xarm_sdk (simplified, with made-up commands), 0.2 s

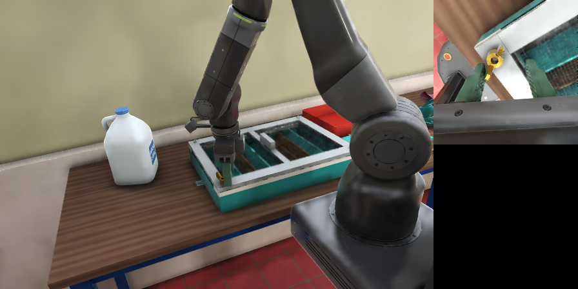R 344 204 95, 1 0 -100, 89 -45 1, 52. Base. Camera -300 420 533, 86 -25 -45, -33 -94 -9
arm.set_servo_cartesian([344.1, 203.6, 95.4, 179.6, -0.1, 63.2])
arm.set_gripper_position(401)
base.move(0.0, 0.0, 0.0)

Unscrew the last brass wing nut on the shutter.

arm.set_servo_cartesian([340.5, 220.4, 94.8, 180.1, 0.1, 64.3])
base.move(-0.1, 0.1, 0.0)
